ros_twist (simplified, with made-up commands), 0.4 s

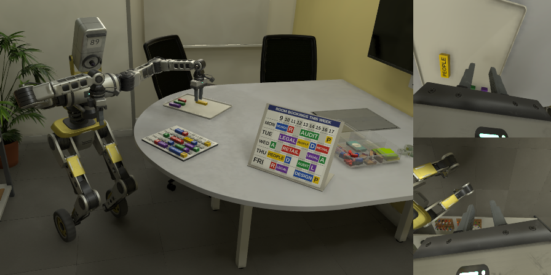R 329 -98 173, 0 0 -100, 97 -25 0, 35. L 202 629 83, 0 0 -100, 21 -98 0, 33. Base. Camera 1829 -867 896, -64 63 -44, 68 73 4

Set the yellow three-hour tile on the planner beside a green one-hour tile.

right_twist: {linear: {x: 0.000, y: 0.000, z: 0.000}, angular: {x: 0.00, y: 0.00, z: 0.00}}
right_gripper: {position: 0.035}
left_twist: {linear: {x: -0.144, y: 0.191, z: -0.037}, angular: {x: 0.01, y: -0.01, z: 0.06}}
left_gripper: {position: 0.033}
cmd_vel: {linear: {x: 0.000, y: 0.000}, angular: {z: 0.000}}
